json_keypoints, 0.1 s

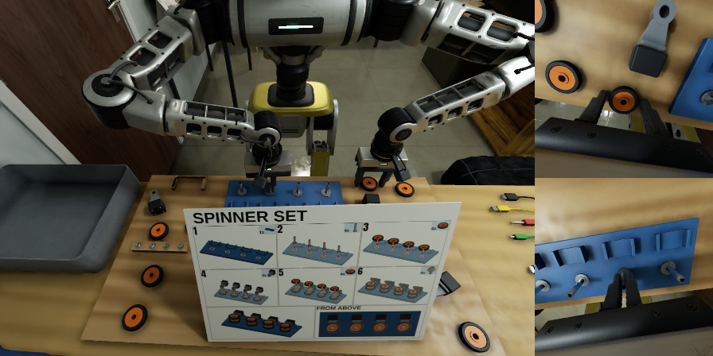R 303 -62 48, -1 0 -100, 8 -100 0, 8. L 263 226 24, 0 0 -100, 0 -100 0, 59. Base. Camera 701 -24 593, -62 -6 -78, -5 100 -4
{"right": {"points": [303.9, -61.4, 168.3, 302.0, -47.6, 48.3, 304.2, -75.6, 48.3]}, "left": {"points": [263.2, 225.2, 144.2, 263.2, 186.3, 24.0, 263.6, 264.8, 24.3]}, "base": [0.0, 0.0, 0.000]}

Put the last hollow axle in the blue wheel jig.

{"right": {"points": [303.9, -61.4, 168.2, 300.8, -30.4, 48.2, 305.5, -92.7, 48.2]}, "left": {"points": [263.2, 225.2, 144.1, 263.2, 202.7, 24.0, 263.5, 248.5, 24.2]}}
